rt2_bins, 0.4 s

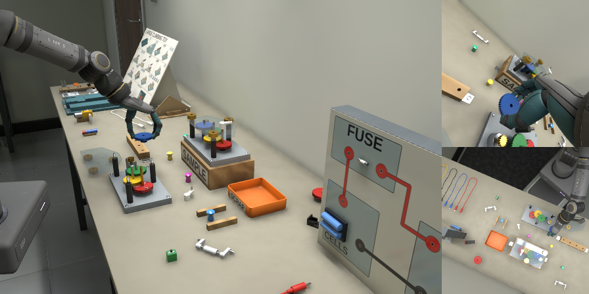R 441 217 909, -1 -1 -100, 100 6 -1, 40, tips 13 12 104, 18 65 105, 3 65 105. Base. Camera 531 -839 1321, 10 91 -40, 99 -11 -1

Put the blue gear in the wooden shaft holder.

0 136 142 87 128 129 107 174 128 128 128 128 128 128 128 128 128 128 128 128
